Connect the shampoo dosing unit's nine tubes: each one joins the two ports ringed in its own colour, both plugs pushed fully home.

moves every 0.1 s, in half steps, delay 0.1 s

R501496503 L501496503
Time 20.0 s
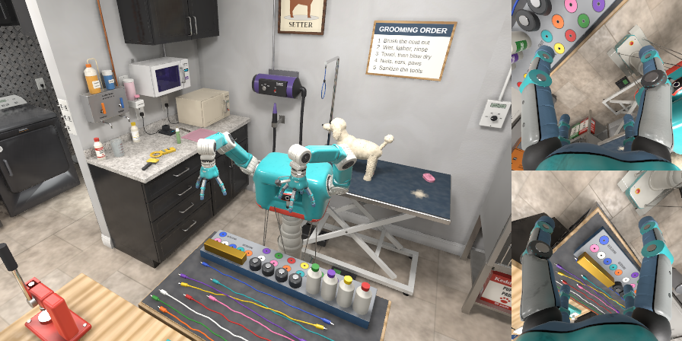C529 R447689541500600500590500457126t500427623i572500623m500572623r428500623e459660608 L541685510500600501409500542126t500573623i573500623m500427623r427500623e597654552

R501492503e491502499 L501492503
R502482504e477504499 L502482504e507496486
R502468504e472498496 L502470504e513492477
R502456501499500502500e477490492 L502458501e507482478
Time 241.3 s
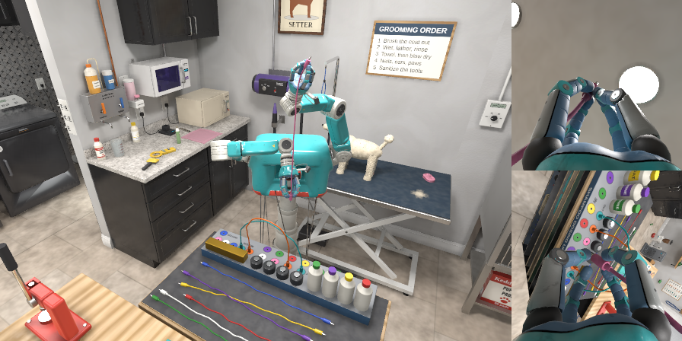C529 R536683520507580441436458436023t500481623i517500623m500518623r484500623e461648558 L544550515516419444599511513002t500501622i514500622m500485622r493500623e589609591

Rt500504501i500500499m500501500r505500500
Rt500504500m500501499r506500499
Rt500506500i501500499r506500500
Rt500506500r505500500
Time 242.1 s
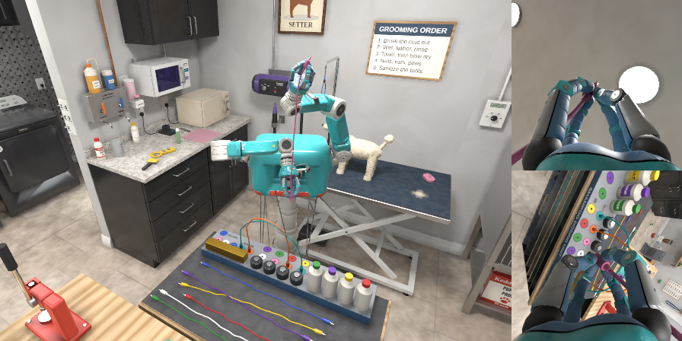C529 R536683520507580441436458436013t500492624i517500623m500518623r492500624e461648558 L544550515516419444599511513002t500501622i514500622m500485622r493500623e589609591

Rt500510493i484500492m500485493r517500489
Rt500519485i472500482m500473483r530500478
Rt500524479i466500474m500466474r536500467
Rt500523481i468500475m500467475r534500468
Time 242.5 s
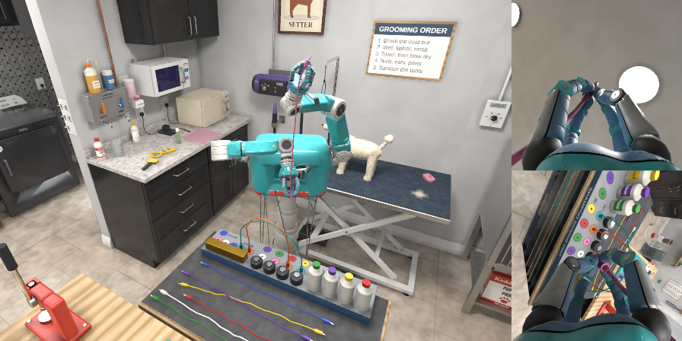C529 R536683520507580441436458436007t500495622i514500622m500516622r494500623e461648558 L544550515516419444599511513002t500501622i514500622m500485622r493500623e589609591

Ri469500477
Ri470500477r534500469
R499498502 L501500503
R491502503500502500500 L503514499504500505500
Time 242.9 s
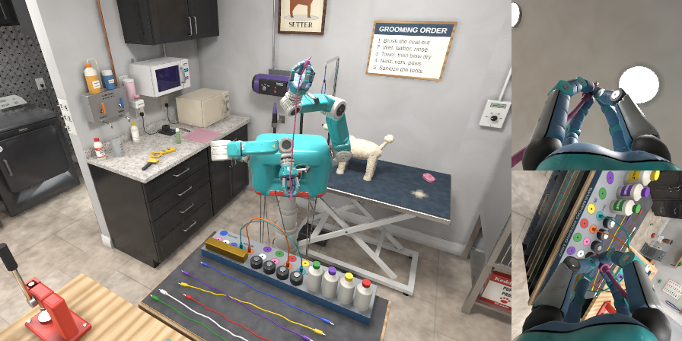C529 R536684520507580441436458436006t500496622i513500621m500516622r494500623e461648558 L544550515516419444599511513002t500501622i514500622m500485622r493500623e589609591

R480508506502504501500 L507534497508500513500
R467514507502506501500 L508558491515500522500
R460518507502508501500 L510576488520500528500
R456522509503508502500 L509592487526502534500
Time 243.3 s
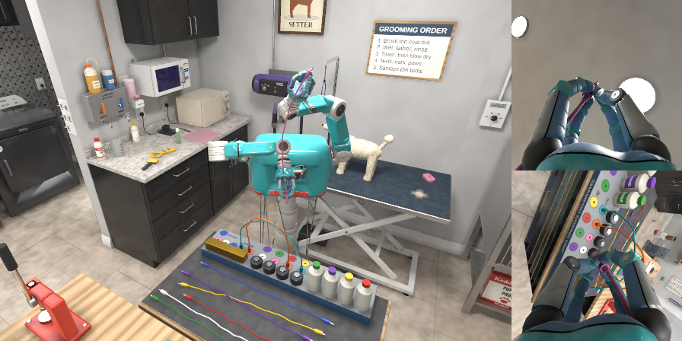C529 R529687521504581441433458438006t500496622i513500621m500516622r494500623e456649559 L546563513528428436596524515002t500501622i514500622m500485622r493500623e589609590

R450524510503508502500 L510604485528502538500
R442526512503510502500m499468476 L509606487530500539500
R439528513504510501500m499468476e453510517 L504604486529500540500
R439530513506510502500m499468476 L502600487529500540500
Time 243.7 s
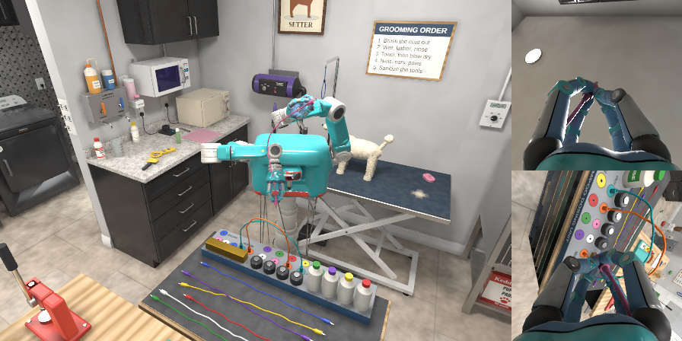C529 R517693523499583444430459442006t500496622i513500621m500516622r494500623e446652562 L548587509545454423586547522002t500501622i514500622m500485622r493500623e587611587

R440530511506510502500m499468476 L502600487529500540500
R438530510506510502500i470501478m499468476 L500598488529502540500
R438528510506510499500i470501478m499468476 L498598489530502539500
R439528513506510499500i470501478m499468476 L493596488530500539500
